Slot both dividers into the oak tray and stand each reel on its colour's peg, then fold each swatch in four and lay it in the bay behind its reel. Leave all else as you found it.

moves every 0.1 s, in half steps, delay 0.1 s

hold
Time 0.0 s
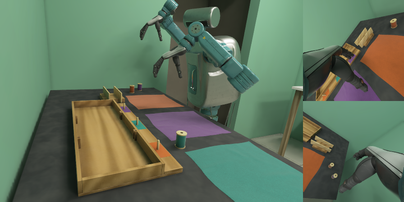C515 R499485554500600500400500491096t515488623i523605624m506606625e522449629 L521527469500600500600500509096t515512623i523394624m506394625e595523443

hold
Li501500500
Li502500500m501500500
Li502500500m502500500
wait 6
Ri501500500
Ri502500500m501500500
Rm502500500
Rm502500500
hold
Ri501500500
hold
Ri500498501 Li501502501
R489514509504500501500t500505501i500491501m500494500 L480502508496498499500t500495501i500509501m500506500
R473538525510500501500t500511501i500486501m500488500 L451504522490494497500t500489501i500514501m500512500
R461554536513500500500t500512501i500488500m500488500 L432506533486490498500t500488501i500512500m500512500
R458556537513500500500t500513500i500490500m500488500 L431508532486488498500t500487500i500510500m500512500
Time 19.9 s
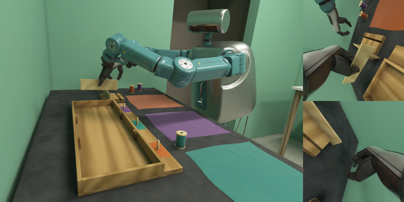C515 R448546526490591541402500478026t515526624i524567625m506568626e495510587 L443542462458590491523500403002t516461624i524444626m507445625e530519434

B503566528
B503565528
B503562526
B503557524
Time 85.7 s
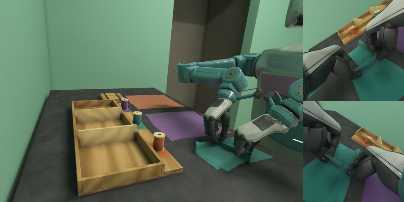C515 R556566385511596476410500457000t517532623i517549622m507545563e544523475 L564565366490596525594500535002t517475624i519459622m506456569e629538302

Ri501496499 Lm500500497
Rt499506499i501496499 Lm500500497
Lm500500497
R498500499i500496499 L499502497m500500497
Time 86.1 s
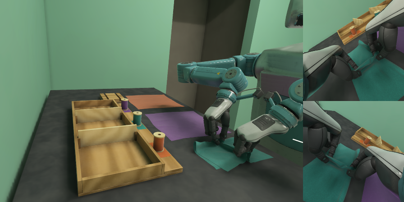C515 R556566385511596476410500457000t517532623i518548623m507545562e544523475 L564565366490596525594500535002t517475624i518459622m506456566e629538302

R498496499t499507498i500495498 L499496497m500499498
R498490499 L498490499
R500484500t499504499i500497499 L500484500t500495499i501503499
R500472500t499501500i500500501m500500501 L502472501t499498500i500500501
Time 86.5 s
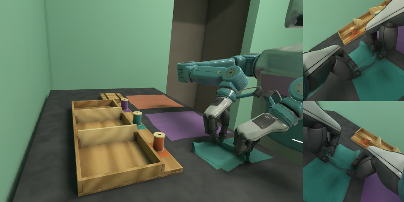C515 R556564385511596476409500458000t516533623i517548623m507545562e543523474 L564564366490597524593500536002t516474623i518458622m506455563e629538302

R500460500m500499503e496472494 L500460500t499497500m500501501
R500454500t500502500i500499500e496468494 L500454500m500501502e482470498
R502460501t500503500i500497499m500499503e497474495 L500460500m500501503
R502476501 L500476500
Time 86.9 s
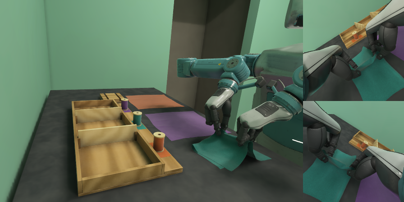C515 R556556385511596476409500458000t516533623i517549625m506544565e542518474 L564556366490597524593501536001t516473624i518458622m506456564e626534302

R500492500
Rt500503499 Lm500500501
hold
hold
R500472500 L500470500
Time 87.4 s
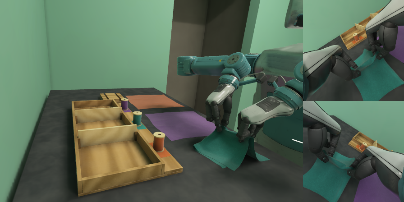C515 R556554385511596476409500457000t516533624i517549625m506544566e542516474 L564554366490597524593500536001t516473624i518458622m506456567e625532302

R500440500 L500438500
R500418500 L499420502
R498412499 L499414502
R490412499e502444494 L492410498e478430503
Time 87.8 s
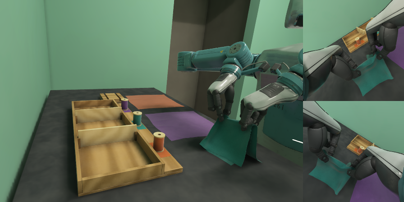C515 R556543385511596476409500458000t516533624i517549625m506544567e542510473 L564543366490596524593501536001t516473624i518458622m506456567e622526303

R480416496e505446497 L478414495e483420501
R454432491498500506500 L453432491498500506500e482442509
R427452484496500511500 L427454486494500511500
R409474483493502515500 L409476481493500515500t500496500
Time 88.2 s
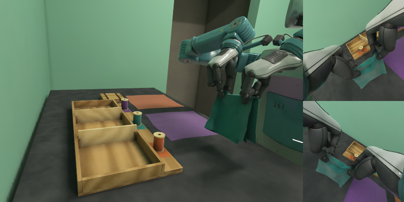C515 R551525384509597476410498457000t516533624i517549625m506544566e543500472 L559525365489596524593502536001t516473624i518458622m506456567e617512304

R403490481493502515500t500504500i501496499 L403488481495500515500t500495499i500501499m500500499
R403498481493500515500t500505499i501495498 L403496481495500515500t500494499i500503499
R401500482493500515500t500506499i501494498m500501499e499510502 L402500478493500515500t500493498m500499498
R401500482493500515500t500508498i501492497m500501498e500508500 L399500480494500517500t500492498i501505498m500499498
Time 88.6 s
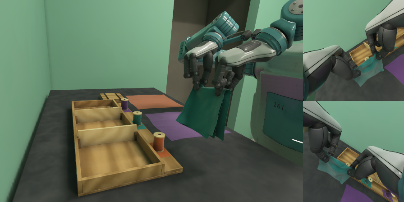C515 R531521380500596472410487458000t516534624i517549625m506544567e543501473 L539521361480596520593512535001t516473624i518458622m506456566e612511308

R401498482492500516500i501491497m500501497e499510496 L401500480494500517500t500491498i501506497m500499498
R401500480492500516500t501511497i502489496e499512485 L401500480494500517500m500500498
R399500480493502515500t501512497e500510481 L399500480492500516500
R401500480493502515500i502489496m500500499e500508475 L399498480492500516500
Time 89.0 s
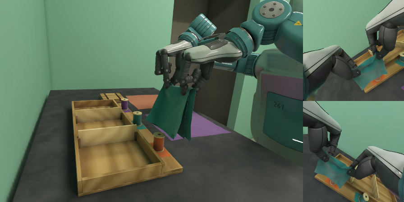C515 R509521376490594467412476459000t515534624i517548625m506545564e542503472 L517521357470594516591523534001t515471624i518457623m506455564e606511315

R403500481493500515500e501508471 L404498479494500517500
R409500481493500515500i502488495 L409500481495500515500
R423500483494500513500t501513496 L422500483496500513500
R454502491497500510500 L453500491497500510500
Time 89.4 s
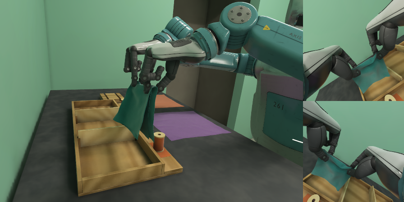C515 R488520371481591463415466460000t516534625i518548624m507545563e543504465 L496520353461591512588534533000t515471624i518456623m506455563e599510325

hold
Rt500511497i501491496 Lt500494499i501506498
R501500498t500508498i500494498 Lt500497499i500503499
Rt500507499i500495498m500500502 Lt500499499i500502499m500500502
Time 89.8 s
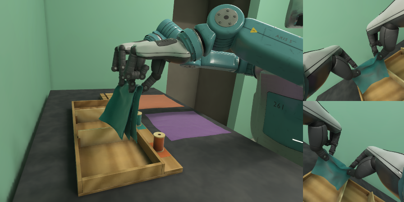C515 R482520370477590462416462461000t516534625i518548625m507545563e543505463 L490520351457590511587538532000t515471624i518456623m506455563e597509329

Rm500499503 Lt500498499
Rt500507498 Lm500500503
B501498500
Rm500500501 B505491500
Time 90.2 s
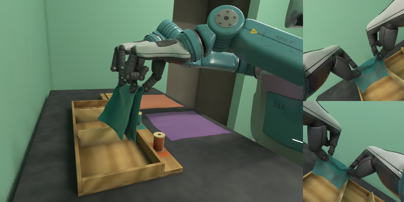C515 R482520370477590462416462461000t515534625i518548624m507544565e543505463 L490520351457590511587538532002t515473624i518458622m506455565e597509329

B511479500
Lm500501501 B517466501
B521456501
B524450501
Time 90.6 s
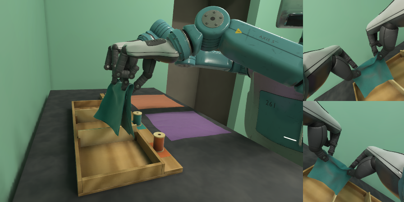C515 R475520376477590462416462461000t515533625i518547624m506544566e536505469 L483520357457590511587538532001t515473624i518458622m506456566e590509335

B525449501
B525450502
B522456502
B518464501
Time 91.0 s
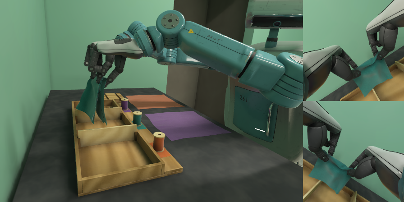C515 R456520392477590462416462461000t515533625i518547624m506544566e516505485 L464520373457590510587538533001t515473624i518458622m506456567e571509351

B512476500
B506489500
hold
hold
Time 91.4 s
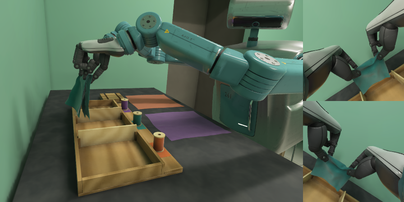C515 R445521401478590462416462460000t515533625i518547624m506544566e506505493 L453520382457590510587538533001t515473624i518458622m506456567e561509360

hold
hold
hold
hold
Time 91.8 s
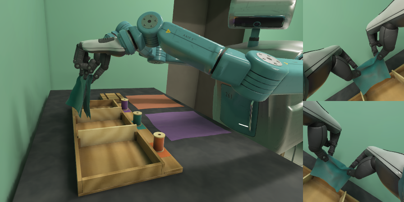C515 R446520400477590462416462460000t515533625i518547624m506544566e507505493 L454520381457590510587538533001t515473624i518458622m506456567e562509359

hold
hold
hold
hold
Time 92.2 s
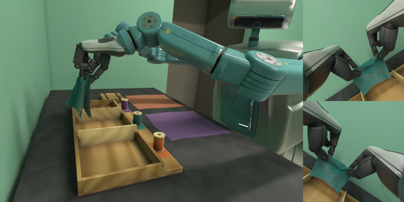C515 R446520400477590462416462460000t515533625i518547624m506544566e507505493 L454520381457590510587538533001t515473624i518458622m506456567e561509359

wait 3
R498504499 L496504499
R484522497 L480522496
R470544494 L465544491
R468562494 L463562490
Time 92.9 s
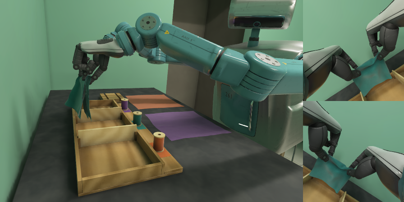C515 R445522400477590462416462460000t515533625i518547624m506544566e507506492 L453522381457590510587538533001t515473624i518458622m506456567e561510361

R478566495 L475566494
R499564502501500498500 L496564501501500498500t500495499i500501499m500500499
R518560508501502496500 L516560508501500496500t500496499i500499500
R533552515502502492500 L534554513502500494500
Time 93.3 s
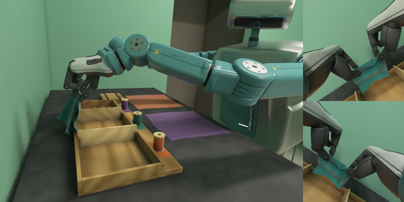C515 R441536399478590462416463460000t515533625i518547624m506544566e507513490 L448536380458590511587537533001t515473624i518458622m506456567e559515365

R544546519503500490500e496516537 L545546517502500492500
R548544520506500489500 L548542520504500489500m500500501
R548542522506500489500t500509498i500494498 L548542522506500487500t500495500i500501500e519520473
R548542520504500487500i501493497 L548542522506500487500t500494499i500502499m500499499
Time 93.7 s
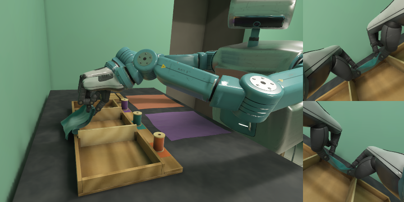C515 R449546403483592465414469460000t515533625i518547624m506544566e506517497 L456546383463592512589531533001t515473624i518458622m506456566e563523359

R548542520504500487500t501508498i501494498 L548542520504500487500t500495499i500501499
R550540521506498487500 L548540520504500487500t500495499i500503499
R548540522506498487500 L548542520506500487500t500497499i500502499m500500499
R546540519506500489500 L546540519506500487500t500498500
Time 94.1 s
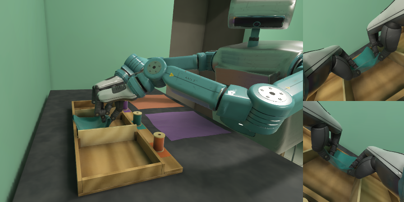C515 R460555407491594468412478459000t515534625i517549625m506544566e507522503 L467555388471594516591522535001t515471624i518456623m506455565e567528354

R542536518506500489500 L542536518504500489500m500500501
R526522511e500502513 L526522511
R510508503 L509508505i500502500
R500500500 L502502501501500498500
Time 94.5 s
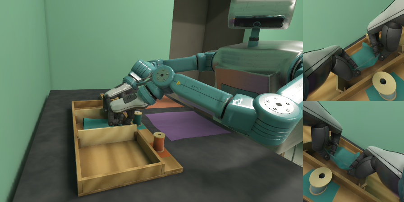C515 R469562411498596471410486458000t515534625i517548625m506544566e507524507 L476562391477596519592515535001t515472624i518456623m506455566e570533351

L500500500
Lm500501501
hold
Ri501494498m500500501
Rt500505498i500499499m500500502 Li499496501m500500502
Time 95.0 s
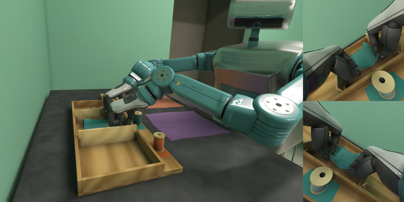C515 R469562411498596471410486458000t515534625i517548625m506544567e507524507 L476562391478596519592514536000t515472624i518457623m506456567e570533351

Rt500500499i499508501m500499505 Li498487503m500500505
Rt500497500i498517502m500500506 Lt500498500i497482502m500500506
Rt500497500i497520502m500500506 Li497480502m500500505
Ri498513500
Ri500502499 Li500495500
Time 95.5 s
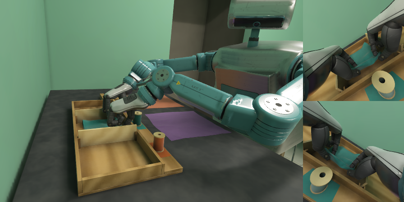C515 R469562411498596471410486458005t515532624i515561627m506544573e507524507 L476562391478596519592514536006t515470624i516442625m506456573e570533351

Li500499500
R500498500 L502498501
R502482501 L506482502
R506460502 L511460504e499476489
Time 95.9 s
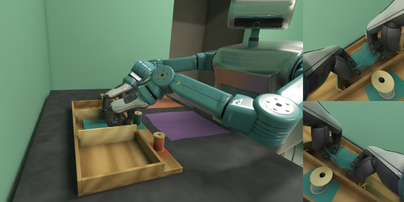C515 R469562411498596471410486458008t515530624i515563626m507544575e507524507 L476562392478596519592514535009t515470624i515437625m506456574e570533351

R510434503 L515434507
R513416504t500498500i500502500 L517418506500502500500t500503500i500497500
R527424502500492500500t500493500i500507500 L520426502498508499500t500508500i500491500
R540442500502484501500t500487500i499513500 L522446497496516499500t500513500i500487500
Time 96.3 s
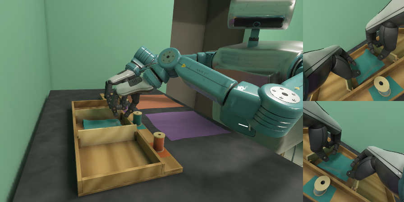C515 R472547412498596471411485458009t515529624i516564626m507544575e506518508 L479547393478596519593514534011t515472624i515435625m506456574e570526349

R552470494505476504500t500488500e499478508 L519470494496526499500
R558492490507468504500i500507500e500486506 L515488492494532500500
R563504487507466504500e501496504 L518500491492536499500
R563506487505466504500 L518504489492536498500i500499500
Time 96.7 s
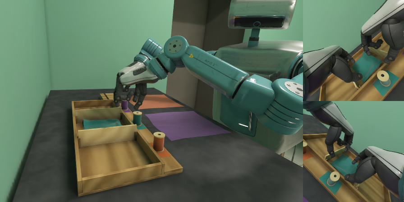C515 R483542410501597474421485440028t515517625i515576626m507544575e506514509 L484542391482597518598515515028t515483624i515423625m506456574e572523345

R565506488505466504500 L519504487494536498500
R565506488507464504500 L518506489494536500500
R565506488507464504500 L518506489494536500500
R565504488505466504500 L520504490492534499500
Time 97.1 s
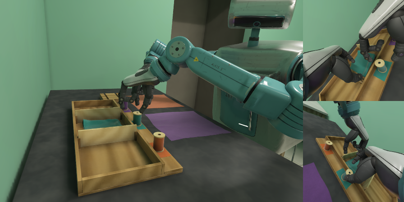C515 R497543408503598479440485421029t515516625i515577626m506544575e506514509 L488543389488598517598515487029t515484624i515423625m506456574e576523341

R565504488505466504500 L520504490492534499500
R563504487505466504500 L520504490492536498500
R563506487507466504500e498492480 L519506487494536498500
R565506488507464504500e499490479 L520506490494536500500e506494494
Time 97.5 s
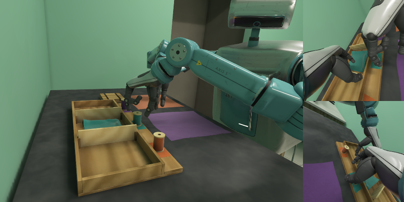C515 R511544405504599484462487408029t515516625i515577626m506544575e506514507 L493544386493599514591512461029t515484624i515423625m506456574e579523339

R565504488505464504500e500494475 L520506490492536499500
R565504488505466504500 L520502490492536499500
R565506488507466504500 L520506490492536498500
R566504486507466504500 L520504490492536498500
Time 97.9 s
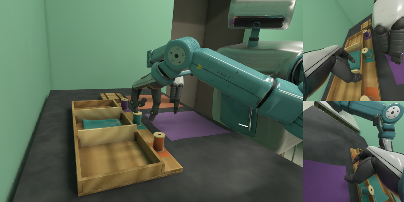C515 R525545403504599490488491401029t515516625i515577626m506544575e506513501 L497545384496599510577510437029t515484624i515423625m506456574e579522338

R565504488505466504500 L520504490492536499500
R565506488505466504500 L518504489492534499500
R565506488507466504500 L520506492492534499500
R565504488507466504500 L520504492492536499500
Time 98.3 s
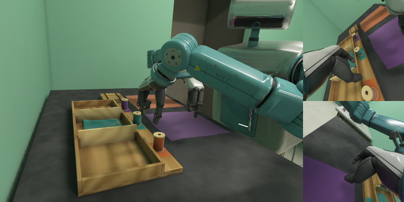C515 R540547400502600495514495401029t515516625i515577626m506544575e506512493 L501546382499600505558505419029t515484624i515423625m506456574e578522338

R563504489505466504500 L520504490492534498500
R556504489505470504500 L518504491494530498500
R533504494504482501500 L510504495496518499500
R511502497
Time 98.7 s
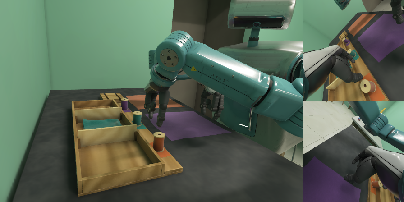C515 R552547398500600500536500407029t515516625i515577626m506544575e508512483 L506547379500600500538500407029t515484624i515423625m506456574e577521340

R500500500
L500500500500500500500
hold
hold
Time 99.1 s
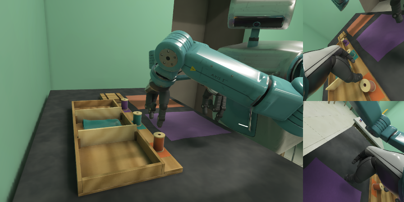C515 R553548398500600500537500407029t515516625i515577626m506544575e509512482 L506547379500600500537500407029t515484624i515423625m506456574e577521340

hold
L503500499
hold
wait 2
B497497500
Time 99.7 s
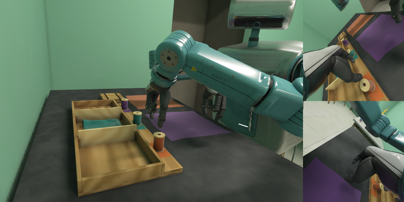C515 R553548398500600500537500407029t515516625i515577626m506544575e509512482 L506547379500600500537500407029t515484624i515423625m506456574e577521340

B491488499
B483476499
B475465498
B470458498
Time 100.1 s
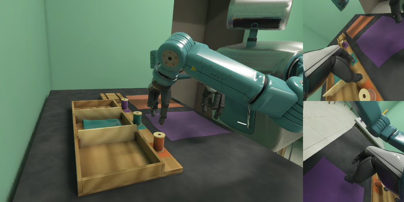C515 R554548407500600500537500407029t515516625i515577626m506544575e510512489 L508548388500600500537500407029t515484624i515423625m506456574e578521346

B469456498
B471459498
B475466498
B483476498
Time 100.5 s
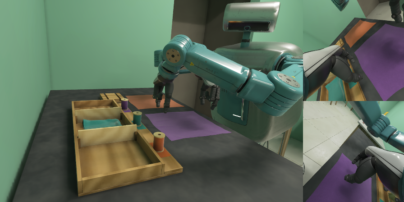C515 R559547430500600500536500407029t515516625i515577626m506544575e515512512 L512547412500600500536500407029t515484624i515423625m506456574e582521369

B492489499
hold
hold
hold
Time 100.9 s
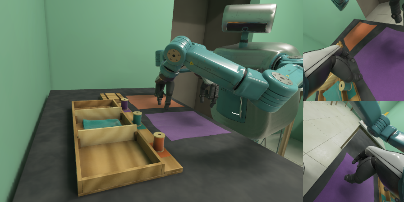C515 R560548436500600500536500407029t515516625i515577626m506544575e517512521 L513548417500600500536500407029t515484624i515423625m506456574e584521377

hold
hold
hold
R499522502 L499522502
R501544503 L499544504
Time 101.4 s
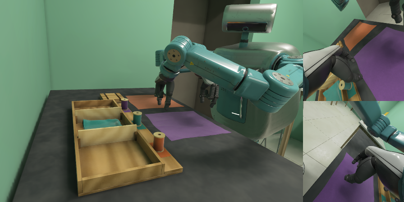C515 R560548436500600500536500407029t515516625i515577626m506544575e517512520 L513547417500600500536500407029t515484624i515423625m506456574e584521377

R501558503 L499558504
R501560503 L499560502
R501552504 L501552503
R499540502 L499542502
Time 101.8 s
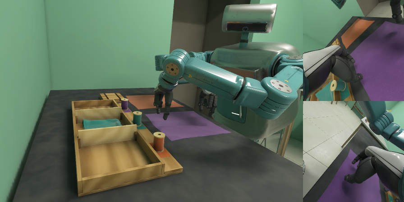C515 R560559436500600500536500407029t515516625i515577626m506544575e517519522 L513558418500600500536500407029t515484624i515423625m506456574e585527377

R499530502 L499530502
R500524500 L499522502
R500512500 L500512500
hold
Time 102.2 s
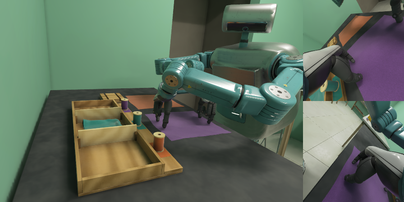C515 R560565436500600500536500407029t515516625i515576626m506544575e518523523 L513566419500600500536500407029t515484624i515423625m506456574e586531378

Ri500501500
hold
Ri500502500
Rt501501500
hold
R498508499500500500500
R498506499t501503500i500498500 L501506498t500497500i500502500
Rt500505500i499495500 Lt500495500i500505500
Ri500495500
Rt500505500i500494500 Lt500495500
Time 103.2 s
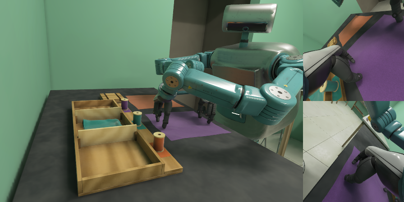C515 R560565436500600500536500407027t515517624i515575626m507544575e518523523 L513566419499600500536500407027t515482624i515424625m506456574e586531378

Rt500505500i500494500 Lt500496500i500505500
Rt500505500i500494500 Lt500496500i500505500
Rt500505500i500493500 Lt500496500i500506500
Rt500505500i500492500 Lt500496500i500506500
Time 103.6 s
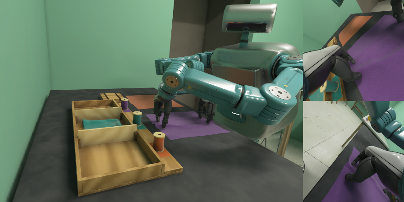C515 R560565436500600499536499407022t515520625i515571626m507544575e518523523 L513565419499600500536500407022t515478624i515426626m506456574e586531378

Rt500506500i500492500 Lt500495500i500507500
Rt500506500i501490499 Li500508500
Rt500506500i501489499 Lt500495500i501509499
Rt500506500i501489499 Lt500496500i501510499
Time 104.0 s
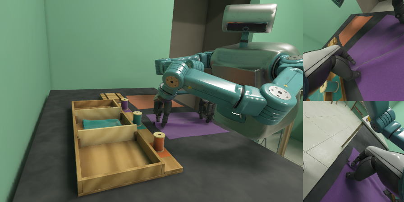C515 R560565436500600499536499407013t515526625i515565626m507544575e518523523 L513565419499600501536501407015t515473625i514430626m506456574e586531378

Rt500506499i501492499 Lt500496500i501509499
Rt500506500i501493500 Lt500495500i501507500
Rt500502500i501494500 Li501506500
Ri501494499 Lt500494500i501506500
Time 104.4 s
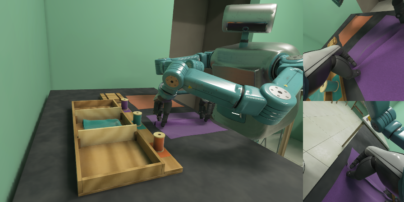C515 R560565436500600500536500407005t515529625i516555626m507544575e518523523 L513565419499600500536500407007t515469625i516439626m506456574e586531378

Rt500503499i501494498 Lt500495500i501508500
Rt501507498i501495498m500500499 Lt500494500i501508499
Rt501511497i501493497m500500497 Lt499494500i501510498
Rt501513497i501492497 Lt499494499i501510497
